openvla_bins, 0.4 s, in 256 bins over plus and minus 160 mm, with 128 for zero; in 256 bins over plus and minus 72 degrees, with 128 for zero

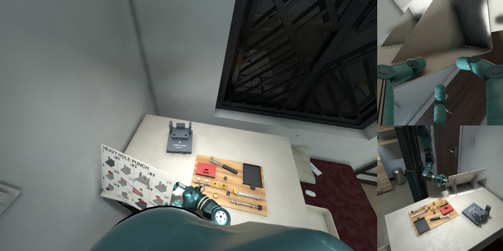R -78 334 680, -81 27 52, 9 93 -35, 53, tips 0 -34 153, 33 19 153, -28 16 152. Base. Head -26 50. Camera 902, 0 -64 -77

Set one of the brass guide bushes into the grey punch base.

178 114 137 129 141 111 89 128 128 128 127 128 127 127 128 129 128 128 128 128 128
